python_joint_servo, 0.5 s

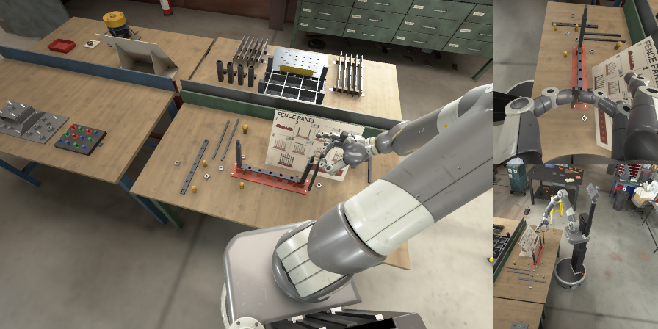R joints 74 39 22 117 17 60 -70, 425 -221 332, 34 60 -73, 89 -46 3, 5, tips 0 -16 156, 30 95 176, 0 13 159, -30 94 176. Torso joints 956. Base. Head -10 58. Camera 8 144 1051, 52 -9 -85, -17 -98 0
arm.servo_j([1.287, 0.682, 0.382, 2.042, 0.299, 1.045, -1.224])
arm.gripper.move(0.005)
arm.move_thumb(0.000, -0.016, 0.156)
arm.move_index(0.030, 0.095, 0.176)
arm.move_middle(0.000, 0.013, 0.159)
arm.move_ring(-0.030, 0.094, 0.176)
torso.move(0.956)
base.move(0.000, 0.000, 0.000)
head.move(-0.176, 1.014)

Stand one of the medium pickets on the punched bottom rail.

arm.servo_j([1.217, 0.692, 0.489, 2.083, 0.437, 1.030, -1.201])
arm.gripper.move(0.000)
arm.move_thumb(0.000, -0.003, 0.149)
arm.move_middle(0.000, -0.008, 0.145)
